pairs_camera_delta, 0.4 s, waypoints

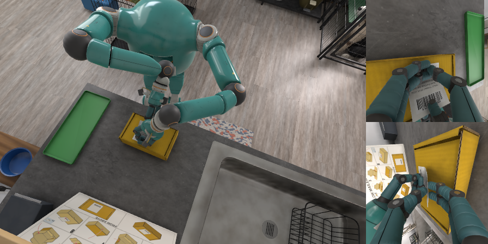R -146 10 782, -33 91 25, 17 -20 96, 0, tips 0 -8 145, 12 8 147, -12 9 147. L -175 73 772, -56 41 72, -76 -60 -25, 0, tips 0 9 145, 12 -2 146, -12 3 142. Base. Camera 829, 8 -39 -92

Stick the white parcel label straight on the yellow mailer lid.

R: position x=+2 y=-6 z=+1 grip=+16 thumb thumb_x=+0 thumb_y=-8 thumb_z=+0 index index_x=+0 index_y=+9 index_z=-1 middle middle_x=+0 middle_y=+8 middle_z=+0 | L: position x=-3 y=+3 z=+9 rotation rx=+0.1 ry=+0.3 rz=+0.0 thumb thumb_x=+0 thumb_y=-2 thumb_z=-1 index index_x=+0 index_y=+0 index_z=+1 middle middle_x=+0 middle_y=-8 middle_z=+4 | base forward=+0 left=+0 turn_left=+0.0
